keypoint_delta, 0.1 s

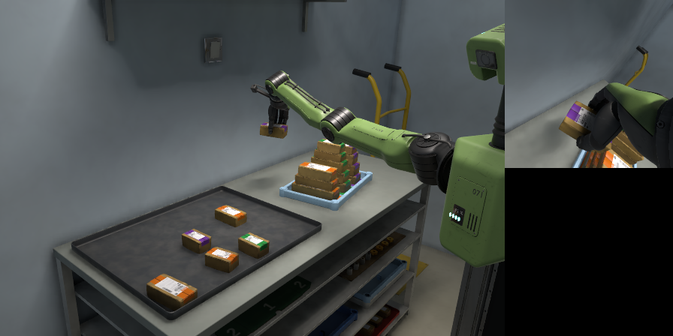R 86 428 1628, -12 99 8, 33 -3 94, 48, tips 15 13 124, 21 77 126, 4 77 125, -13 76 121. Base. Camera 1438, 1 34 94, 100 -2 0

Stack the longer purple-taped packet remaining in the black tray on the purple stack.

R498500499505500514495501486t500517497i500491499m500495499r500497499 B486500504
